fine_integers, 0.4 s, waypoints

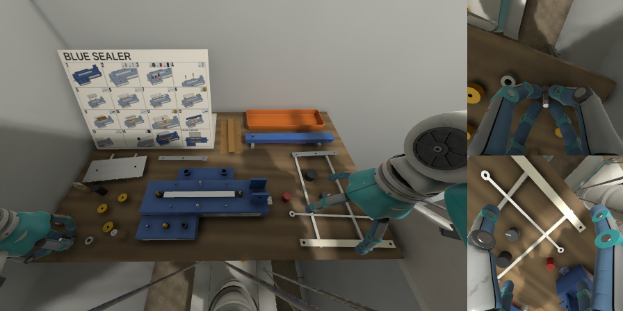R 242 -233 122, 0 -1 -100, 0 100 -1, 126, tips 0 -73 123, 72 0 123, 0 72 123, -72 0 123. L 196 413 27, -2 1 -100, -91 41 2, 17, tips 0 15 123, 15 0 123, 0 -15 123, -16 0 123. Base. Head 0 55. Camera 147 0 452, 57 0 -82, 0 -100 0
24223,-23306,12157,16,-31402,171,12610,0,-7257,12321,7242,0,12326,0,7241,12326,-7242,0,12326,19643,41328,2740,16984,-26275,-231,1697,0,1508,12323,1522,0,12292,0,-1529,12324,-1566,0,12306,0,0,0,-11,9599

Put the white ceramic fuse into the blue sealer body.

24258,-23317,12195,-8,-31474,107,12610,0,-7253,12323,7235,0,12329,0,7235,12329,-7235,0,12329,19613,41347,2787,17001,-26368,-195,457,0,823,12330,889,0,12309,0,-830,12338,-923,0,12321,7,1,0,-12,9594
